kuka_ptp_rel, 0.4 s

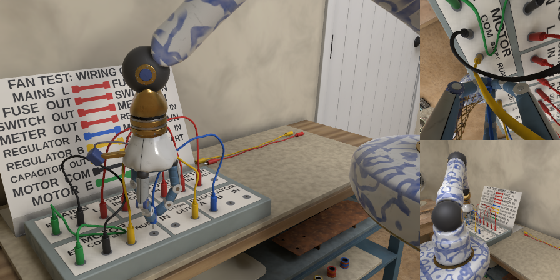R joints -49 52 5 82 -8 46 109, 396 431 97, 2 -1 -100, 62 -78 2, 6, tips 0 -14 146, 8 6 144, -8 6 144. Torso joints 590. Base. Camera -167 764 461, 73 -60 -34, -64 -77 0

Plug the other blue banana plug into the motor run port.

PTP_REL {A1 -1.94, A2 -2.15, A3 -1.77, A4 6.11, A5 -1.33, A6 -8.13, A7 2.62}
GRIP(0.0)
